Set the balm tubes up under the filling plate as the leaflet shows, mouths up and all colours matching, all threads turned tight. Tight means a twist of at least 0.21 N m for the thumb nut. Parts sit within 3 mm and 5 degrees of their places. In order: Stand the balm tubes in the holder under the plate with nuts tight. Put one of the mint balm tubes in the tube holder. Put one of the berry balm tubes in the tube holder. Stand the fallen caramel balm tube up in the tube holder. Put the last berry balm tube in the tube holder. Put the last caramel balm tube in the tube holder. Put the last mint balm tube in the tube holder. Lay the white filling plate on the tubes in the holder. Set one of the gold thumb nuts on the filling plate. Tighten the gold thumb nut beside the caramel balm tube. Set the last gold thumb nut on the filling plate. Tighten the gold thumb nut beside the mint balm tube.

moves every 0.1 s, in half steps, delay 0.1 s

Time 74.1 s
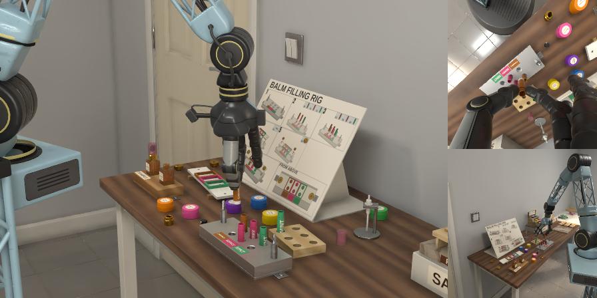C517 R502626594502600507522493597009t500482675i530597676m500515677r470597676e427469594

R498554501
R500536500
R500518500
hold
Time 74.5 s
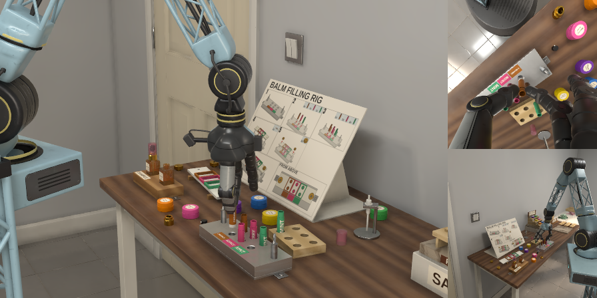C517 R501639594501600506522494597009t500482675i530597676m500515677r470597676e437473594

hold
hold
R498504501499500498500
R496510501497500497500
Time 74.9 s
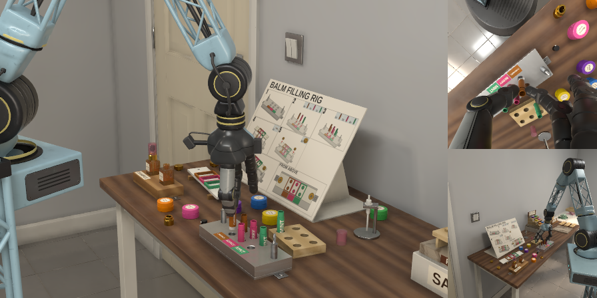C517 R501640594502600506522494597009t500482675i530597676m500515677r470597676e437473594

R498510501496500499500
R500508500
R500508500
R500512500
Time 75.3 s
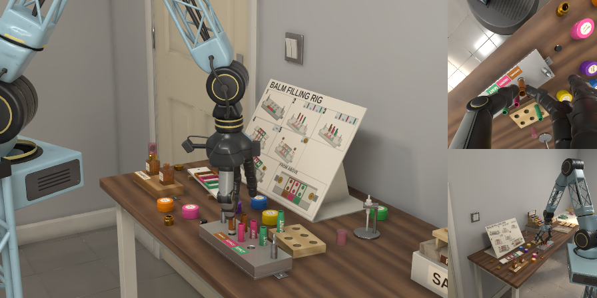C517 R501641594502600504522496598009t500482675i530597676m500515677r470597676e438474595

R500516500
R500520500
R500520500
R500520500t500507498m500490497
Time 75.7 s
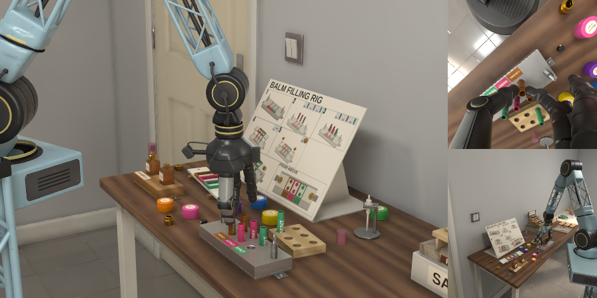C517 R501645595502600504522496598009t500482675i530597676m500515677r470597676e441475595

R500514500t500502499m500497499
R500506500t500499500m500500499
Rm500500499
Rt500499500m500501500
